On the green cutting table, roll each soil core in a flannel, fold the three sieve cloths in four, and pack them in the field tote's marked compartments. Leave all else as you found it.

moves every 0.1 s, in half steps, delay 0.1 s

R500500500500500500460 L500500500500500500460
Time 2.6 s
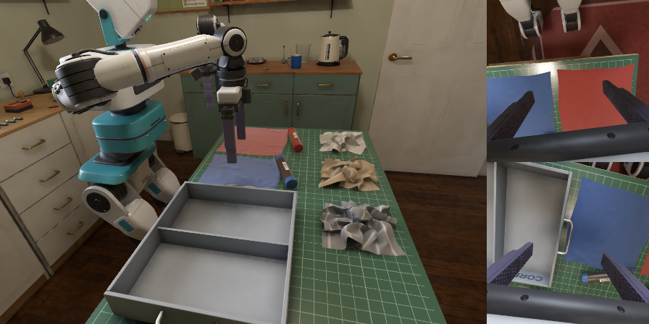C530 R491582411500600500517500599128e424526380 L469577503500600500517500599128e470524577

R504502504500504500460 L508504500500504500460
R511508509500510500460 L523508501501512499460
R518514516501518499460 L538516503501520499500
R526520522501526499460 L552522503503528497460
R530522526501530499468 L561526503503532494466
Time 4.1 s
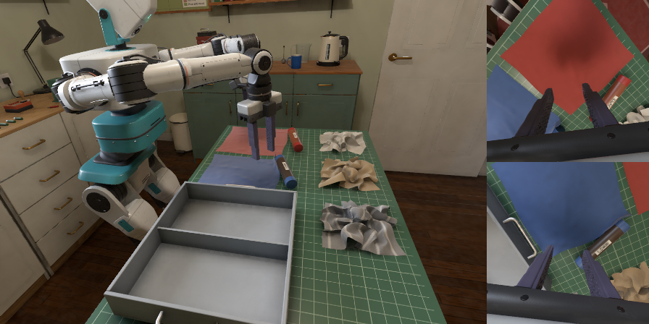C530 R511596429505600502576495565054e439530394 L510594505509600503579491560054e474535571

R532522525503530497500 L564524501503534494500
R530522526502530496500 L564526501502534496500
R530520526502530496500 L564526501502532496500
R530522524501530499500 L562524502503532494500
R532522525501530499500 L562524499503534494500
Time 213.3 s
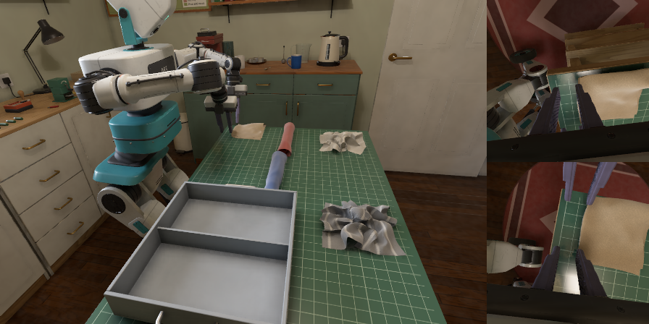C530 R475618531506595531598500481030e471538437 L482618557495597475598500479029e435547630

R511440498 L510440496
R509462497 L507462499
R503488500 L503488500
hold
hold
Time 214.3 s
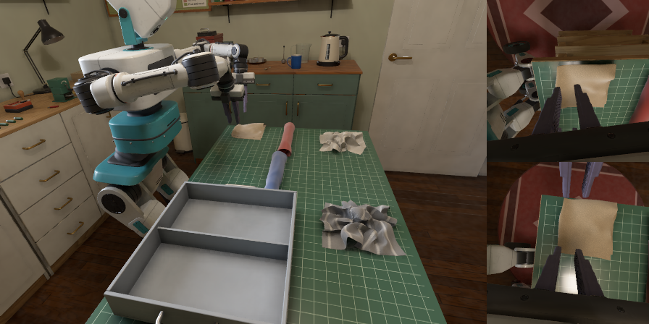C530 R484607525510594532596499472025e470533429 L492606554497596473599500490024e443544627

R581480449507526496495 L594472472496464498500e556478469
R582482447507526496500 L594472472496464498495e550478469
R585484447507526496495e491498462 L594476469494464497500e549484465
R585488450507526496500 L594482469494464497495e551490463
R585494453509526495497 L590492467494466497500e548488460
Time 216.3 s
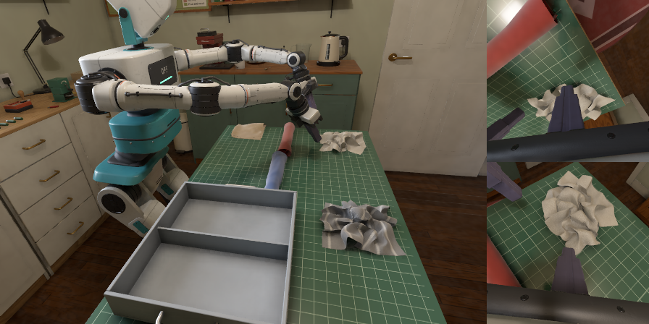C530 R568615486549582529551501414000e471550427 L574609522532591473564500577000e488542580

L503502500
hold
R500500500
L501500499
R504502502501500499500 L507504490
R510504502502498496500 L515508481
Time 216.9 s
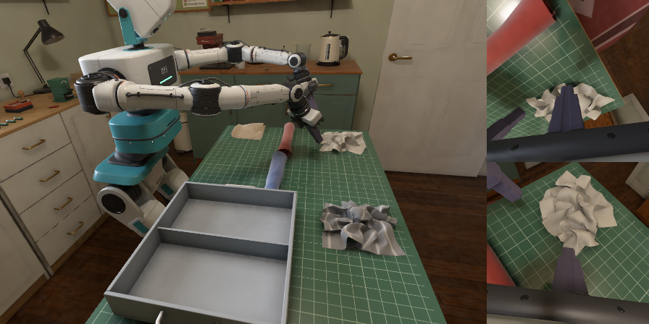C530 R569615486549582529550500414000e471551429 L575610522532591473564500577000e489543578

R515506505503498494500 L525514471
R520506506504498493500 L531520466
R520508506506496492500 L534522463
R518510505504496493500 L532522464
R514514503503498494500 L521526475
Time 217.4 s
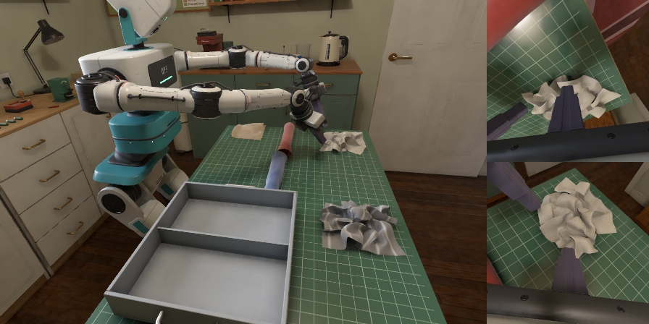C530 R572617487552579532552500415000e471554431 L581613515532591473564501576000e492547563

R508516503 L510530490
R504518502 L509528497
R504516502 L506526497
R503516500 L504522499
R503514500 L503518500
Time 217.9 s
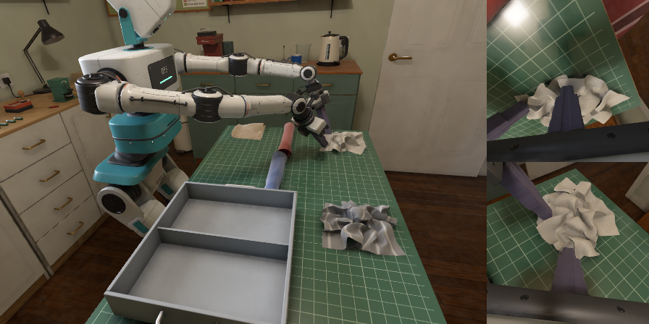C530 R575621488554576535554500416000e471558434 L585621510532591473564501577000e492553551

R501512499 L500514500
R500508500 L500508500
L500504500
hold
hold
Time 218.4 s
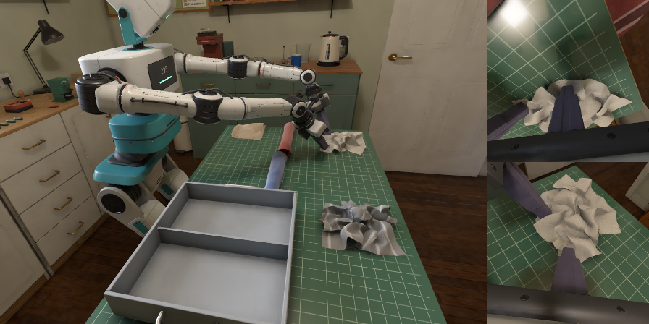C530 R575624488555576535553500415000e470560436 L585624510532591473564500577000e492554549

R495504494499498501500 L496504501500504500500
R490504490497494503500 L491504503500508500500
R484504483497492506500 L487504507500512500500
R478504477497490506500 L484504509501516501500
R477504475497488506500 L481504509501516501500
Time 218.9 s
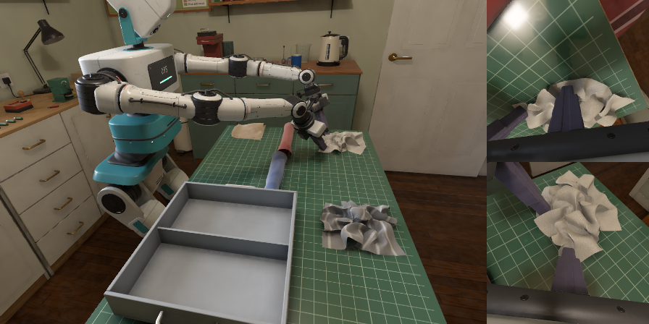C530 R573624486552578536557500418000e470559432 L583624511531590471570499572000e492554554

R477504475496488507500 L480504508499516501500
R475504474496488507500 L480504508499518501500
R475504471496488507500 L480504505501520501500e501494513
R473504465494488505500 L479502501503524503500
R471504461496488504500 L477502499503526503500
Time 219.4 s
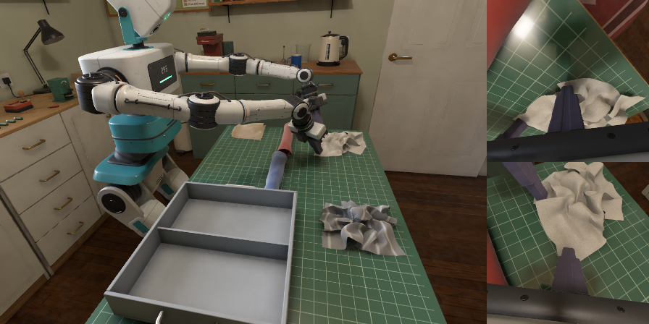C530 R567624479545581538565500424000e470558423 L579624513526591467580500561000e492554561

R473504460496488504500 L476502498503526503500
R473506460496488507500 L476502498501526501500
R473506460496488507500 L477502496501526501500
R472504458494488505500 L477502496504526502500
R472504455494488505500 L478502494504526502500
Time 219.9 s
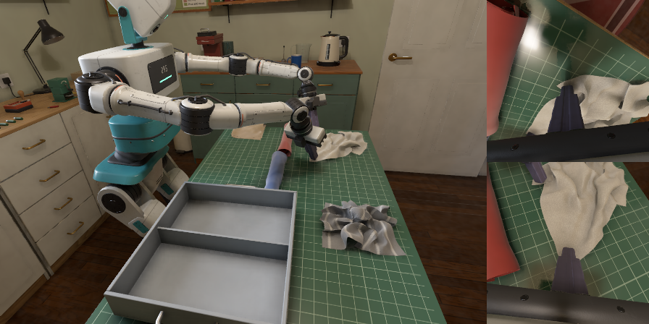C530 R560624469537584540573500432000e467557412 L573624512516592463592500539000e492554561

R472506458494488505500 L478502494503526503500
R471506461494488505500 L475502491503524503500
R469506461494488505500 L469504488504524502500
R469506461494490505500 L468504483504526499500
R469506464494490505500 L468502481506526500500
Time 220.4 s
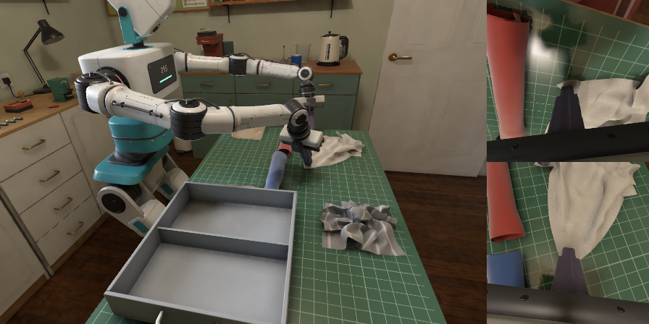C530 R552624457529587539581499442000e464556403 L565624509505593464599499513000e492554560

R469506464494488505500 L468502481504524502500
R467506462494488505500 L468502478504524502500
R467506462494490505500 L468502478504526502500
R469506464494490505500 L469502479503526500500
R474506470494492505500 L475502482503520500500
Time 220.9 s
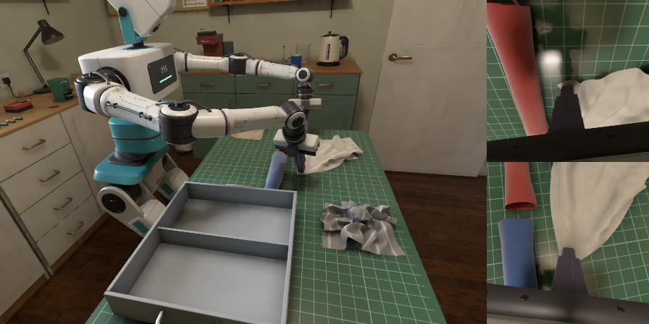C530 R543624448522590538587500450000e459555395 L556625504496595468599500488000e492554559

R481504477496494504500 L483502488503514500500e503492492
R490504487497496503500 L490502493
hold
hold
R499504499
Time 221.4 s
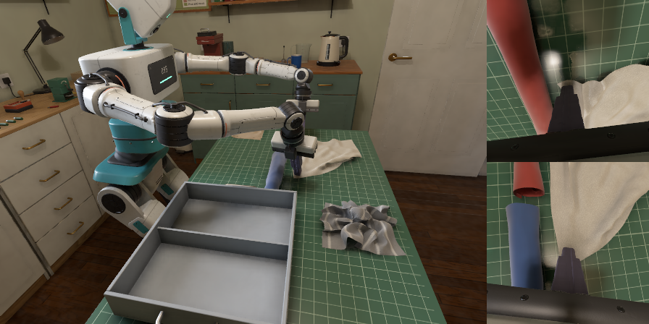C530 R540624444519591537589500454000e458555392 L553625501494595470598500480000e492552559

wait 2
R500492497 L500490500
R500484497 L500482500
R501484501e503482500 L501484499
Re500490500
L500498500
